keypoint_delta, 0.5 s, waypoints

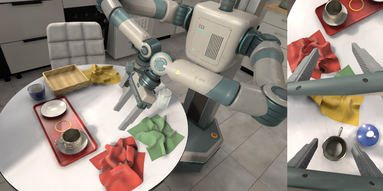R -13 610 823, -32 91 28, 67 1 75, 87. L -30 537 499, -49 86 -14, -28 0 96, 86. Camera 1409, 7 64 76, 99 -11 0

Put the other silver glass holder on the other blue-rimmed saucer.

R500527501501499500499499501 L634483500527499542463500534
